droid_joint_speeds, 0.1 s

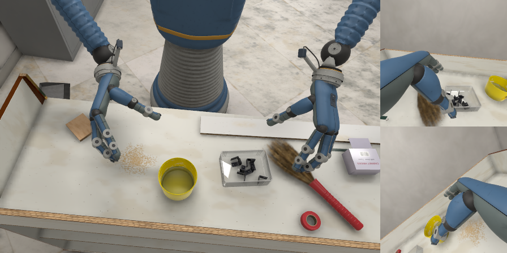R joints 109 31 38 101 -21 43 37, 866 -97 190, 48 81 -33, 87 -49 6, 154, tips 26 -17 196, 37 167 198, 7 168 200, -22 168 194. L joints 135 46 16 103 13 15 -21, 812 388 176, 33 -48 -81, -90 -41 -13, 154, tips 26 17 196, 37 -167 198, 7 -168 200, -22 -169 194. Torso joints 226. Camera 1263 98 936, -52 -3 -86, -14 99 5

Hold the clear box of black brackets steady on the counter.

[-0.41, -0.36, 0.14, -0.41, 0.10, 0.15, 0.12, 0.00, 0.000, 0.000, 0.000, 0.000, 0.000, 0.000, 0.000, 0.000, 0.000, 0.000, 0.000, 0.000, -0.32, -0.31, 0.02, -0.50, -0.14, -0.62, -0.12, 0.00, 0.000, 0.000, 0.000, 0.000, 0.000, 0.000, 0.000, 0.000, 0.000, 0.000, 0.000, 0.000, 0.000]
